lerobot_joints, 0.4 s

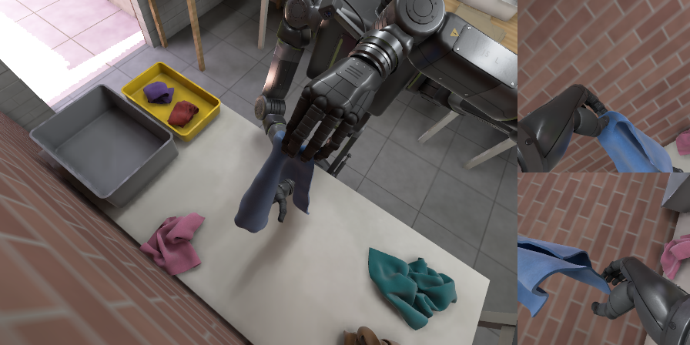R joints 26 -1 -52 85 94 57 15, 547 47 274, 75 52 42, 57 -82 0, 50, tips 15 14 125, 21 79 125, 4 80 125, -12 80 121, -27 82 109. L joints 127 27 -87 102 58 -79 74, 520 34 580, 56 -6 -83, -82 8 -57, 0, tips 14 -44 122, 16 -60 126, 4 -58 126, -13 -53 122, -27 -52 109. Torso joints 350. Base. Camera 721 93 892, -38 -20 -90, -59 80 7
{"right_j1.pos": 25.6, "right_j2.pos": -0.8, "right_j3.pos": -52.2, "right_j4.pos": 85.3, "right_j5.pos": 93.5, "right_j6.pos": 56.6, "right_j7.pos": 14.6, "right_grip.pos": 52, "right_thumb_x.pos": 14.9, "right_thumb_y.pos": 14.2, "right_thumb_z.pos": 124.5, "right_index_x.pos": 21.0, "right_index_y.pos": 79.3, "right_index_z.pos": 125.3, "right_middle_x.pos": 4.0, "right_middle_y.pos": 79.8, "right_middle_z.pos": 125.0, "right_ring_x.pos": -12.0, "right_ring_y.pos": 80.1, "right_ring_z.pos": 121.5, "right_little_x.pos": -27.3, "right_little_y.pos": 82.2, "right_little_z.pos": 109.4, "left_j1.pos": 126.9, "left_j2.pos": 26.9, "left_j3.pos": -87.0, "left_j4.pos": 101.6, "left_j5.pos": 58.1, "left_j6.pos": -78.5, "left_j7.pos": 73.6, "left_grip.pos": 0, "left_thumb_x.pos": 14.0, "left_thumb_y.pos": -43.7, "left_thumb_z.pos": 121.5, "left_index_x.pos": 15.9, "left_index_y.pos": -60.4, "left_index_z.pos": 126.2, "left_middle_x.pos": 4.3, "left_middle_y.pos": -57.9, "left_middle_z.pos": 126.0, "left_ring_x.pos": -13.3, "left_ring_y.pos": -52.7, "left_ring_z.pos": 122.0, "left_little_x.pos": -27.2, "left_little_y.pos": -52.2, "left_little_z.pos": 109.3, "t1.pos": 350.4, "forward.pos": 0.0, "left.pos": 0.0, "turn_left.pos": 0.0}

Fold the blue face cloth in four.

{"right_j1.pos": 25.6, "right_j2.pos": -0.7, "right_j3.pos": -52.2, "right_j4.pos": 85.4, "right_j5.pos": 93.6, "right_j6.pos": 56.6, "right_j7.pos": 14.5, "right_grip.pos": 53, "right_thumb_x.pos": 14.8, "right_thumb_y.pos": 13.8, "right_thumb_z.pos": 124.5, "right_index_x.pos": 21.0, "right_index_y.pos": 79.8, "right_index_z.pos": 125.0, "right_middle_x.pos": 4.0, "right_middle_y.pos": 79.8, "right_middle_z.pos": 125.0, "right_ring_x.pos": -12.1, "right_ring_y.pos": 79.9, "right_ring_z.pos": 121.5, "right_little_x.pos": -27.8, "right_little_y.pos": 82.2, "right_little_z.pos": 109.2, "left_j1.pos": 126.9, "left_j2.pos": 26.9, "left_j3.pos": -87.0, "left_j4.pos": 101.5, "left_j5.pos": 58.2, "left_j6.pos": -78.6, "left_j7.pos": 73.6, "left_grip.pos": 0, "left_thumb_x.pos": 19.2, "left_thumb_y.pos": -69.8, "left_thumb_z.pos": 107.8, "left_index_x.pos": 19.8, "left_index_y.pos": -36.4, "left_index_z.pos": 116.5, "left_middle_x.pos": 4.8, "left_middle_y.pos": -46.8, "left_middle_z.pos": 120.6, "left_ring_x.pos": -12.7, "left_ring_y.pos": -51.4, "left_ring_z.pos": 121.6, "left_little_x.pos": -27.3, "left_little_y.pos": -52.1, "left_little_z.pos": 109.3, "t1.pos": 350.1, "forward.pos": -0.1, "left.pos": 0.0, "turn_left.pos": 0.0}
